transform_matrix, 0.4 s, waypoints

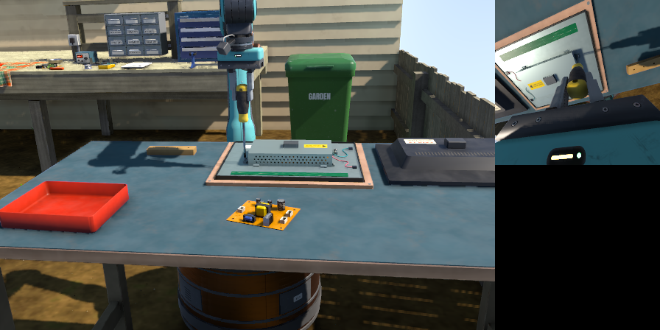R 492 71 1055, -2 1 -100, -13 -99 0, 31. Base. Camera 1706 240 1296, -93 -12 -33, -12 99 -4
matrix: 0.992 -0.126 -0.018 0.492 -0.126 -0.992 0.006 0.071 -0.019 -0.004 -1.000 1.055; gripper: 0.031
base: 0.000 0.000 0.000

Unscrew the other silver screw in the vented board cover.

matrix: 0.530 -0.848 -0.003 0.490 -0.848 -0.530 0.016 0.069 -0.015 -0.006 -1.000 1.059; gripper: 0.000
